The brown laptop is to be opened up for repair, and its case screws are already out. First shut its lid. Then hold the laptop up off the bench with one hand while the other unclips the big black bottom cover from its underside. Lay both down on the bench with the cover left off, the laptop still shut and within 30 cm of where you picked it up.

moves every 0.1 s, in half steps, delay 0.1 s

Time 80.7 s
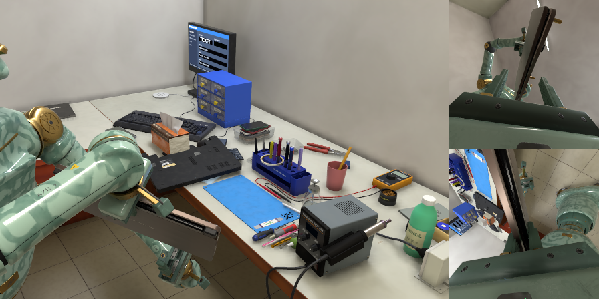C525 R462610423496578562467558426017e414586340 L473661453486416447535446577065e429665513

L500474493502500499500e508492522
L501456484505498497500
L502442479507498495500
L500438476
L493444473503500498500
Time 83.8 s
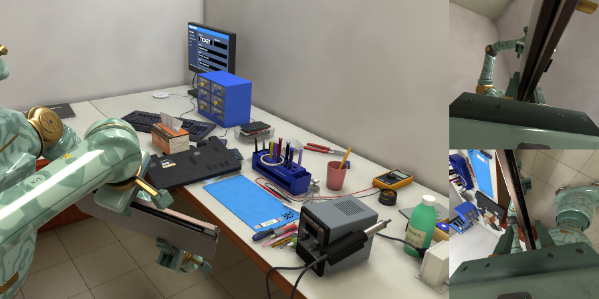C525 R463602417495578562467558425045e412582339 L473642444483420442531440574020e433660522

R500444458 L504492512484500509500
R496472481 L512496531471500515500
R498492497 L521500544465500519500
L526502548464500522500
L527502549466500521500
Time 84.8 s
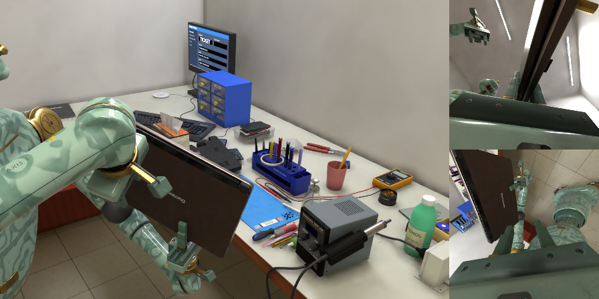C525 R463593410495578562467557425045e410577339 L485647465504400492542495590020e429667506

L532504553471504518500e504496499
L529506553473504517500e503498505
L527504557473506514500e500500510
L525504558473508514500e494504516
L523502557474508515500
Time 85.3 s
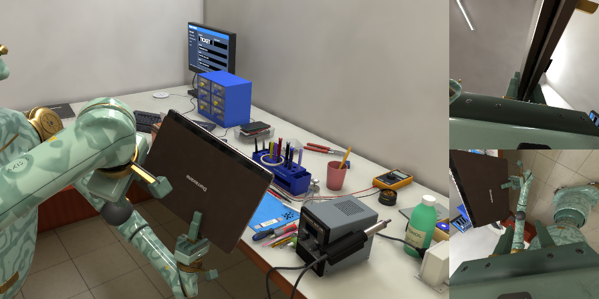C525 R463593410495578562466557425045e410577339 L494651481522405523546531583020e429667504

L521502556474508515500
L519502555477508516500
L516502555479508515500
L511498555482508513500
L509496555482508513500
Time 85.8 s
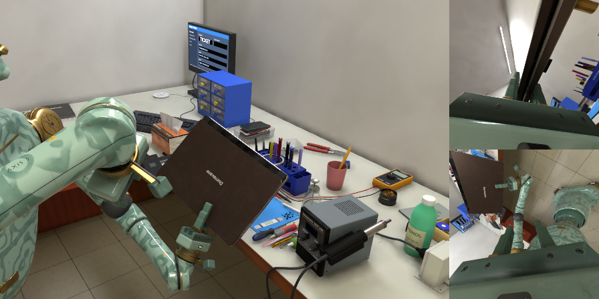C525 R463593410495578562467557425045e410577339 L500655497543423548544564563020e426667513

L505498553485510513500
L502498552485508513500
L501498550485508513500
L499500547487508514500e498472560
L497500546487508514500
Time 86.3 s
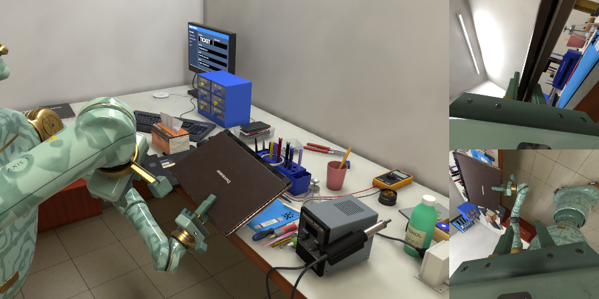C525 R463593410495578562467557425045e410577339 L502660511563450560533586537020e424664529

L496502544487508514500
L493504539487508514500
L492506535489506515500
L493510529487504516500
L496514522487502516500
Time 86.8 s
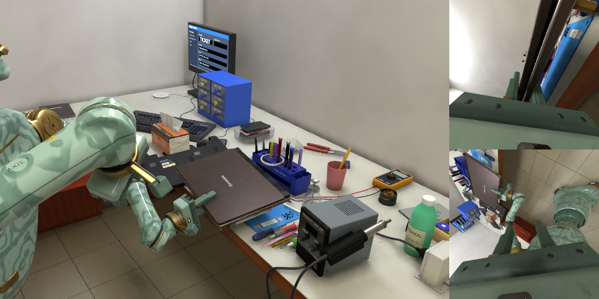C525 R463593410495578562467557425045e410577339 L501665522577481561514598512020e422654545

L496512515492500510500
L496506508501500504500
L497498502504500499500
hold
L498488501
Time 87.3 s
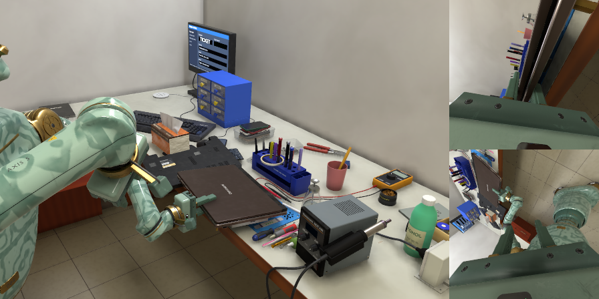C525 R463593410495578562466557425045e410577339 L501670524579500561501600499020e422649550

hold
hold
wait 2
R495500496
hold
hold
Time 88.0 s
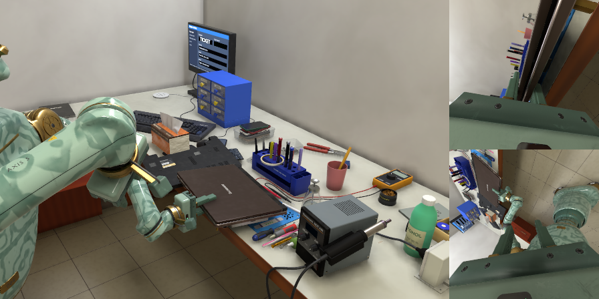C525 R463593410495578562467557425045e410577338 L501670524579499561501600500020e422649550

R496498498
hold
L498490501
L499498503
L499510506
L499522506507498493500
L500528507507498493500
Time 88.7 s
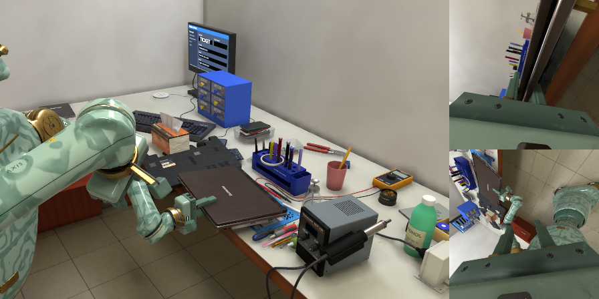C525 R463593410495578562467557425045e410577338 L501673525579499561502600500020e421650550

L501526504507500495500
L498520501508500497500
L497518499502498499500
L497514499496498501500
L497512502
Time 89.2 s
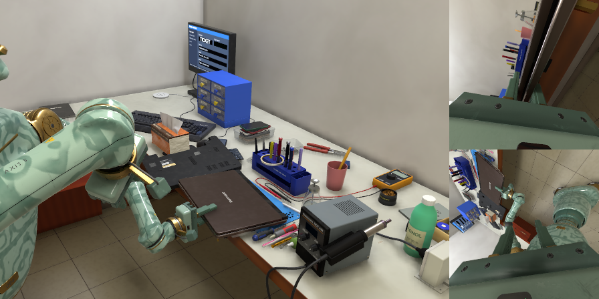C525 R463593410495578562467558425045e410577338 L502680525579496561503600503020e421653547

L497508502495500506500
hold
hold
L498502501496500505538
hold
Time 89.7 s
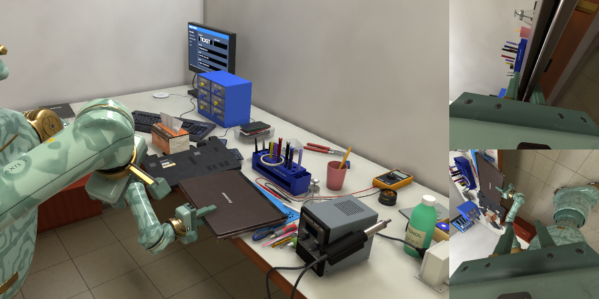C525 R463593410495578562467558425045e410577338 L502681525579497561503600502026e421653547

R497498499
hold
hold
hold
L497498499
L483498490e501500497
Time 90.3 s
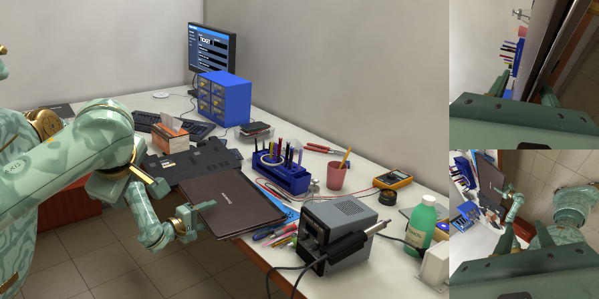C525 R463593410495578562467558425045e410577338 L501681526579499561501600501058e421653547

L466500475e494508495
L443500457e481524486
L427500444e468540478
L421498438e459548472
L426498442
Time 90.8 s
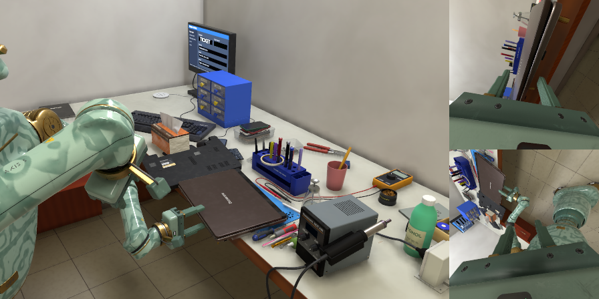C525 R463593410495578562467557425045e409577338 L492681519579499561500600501058e417657545

L453498464
L481500486
hold
hold
hold
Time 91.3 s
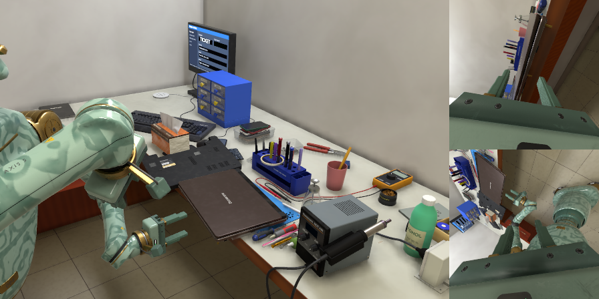C525 R463593410495578562467558425045e410577338 L480681509579499561501600501058e410664541

hold
hold
hold
hold
hold
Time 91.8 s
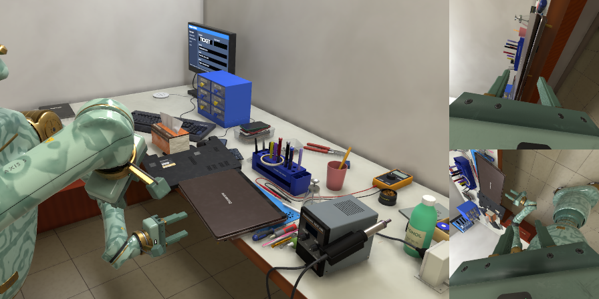C525 R463593410495578562467558425045e410577338 L480681509579499561501600501058e410664540

hold
hold
hold
hold
hold
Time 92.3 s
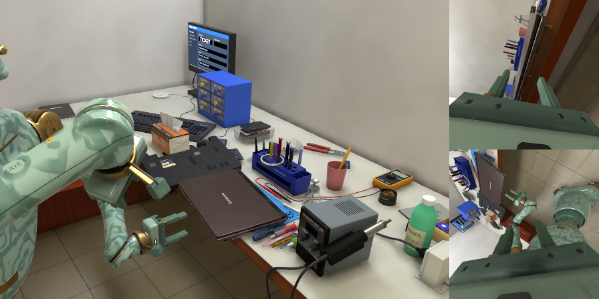C525 R463593410495578562467558425045e410577338 L480681509579499561501600501058e410664540

done
